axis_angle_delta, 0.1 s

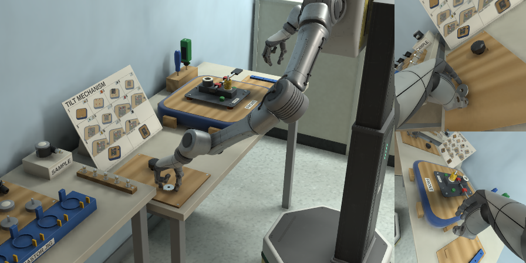R 404 -256 180, 0 1 -100, 76 65 1, 26, tips 15 29 134, 26 72 136, 7 72 135, -11 43 71. L 430 627 17, 0 0 -100, -98 -18 0, 26, tips 14 -21 134, 16 -80 135, 7 -47 80, -11 -43 71. Base. Camera -458 1999 1116, 43 -77 -48, -87 -49 0

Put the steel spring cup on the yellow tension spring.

right position: 0.0 0.0 0.0; gripper: 2.6; thumb: 0.0 -0.1 -0.1; index: 0.0 0.0 0.0; middle: 0.0 0.0 0.0; ring: 0.0 0.0 0.0
left position: 0.0 0.0 0.0; rotation: 1.00 0.03 0.05 0.1; gripper: 2.4; thumb: 0.1 -0.2 0.0; index: 0.0 0.2 0.0; middle: 0.0 0.0 0.0; ring: 0.0 0.0 0.0
base: 0.0 0.0 0.0
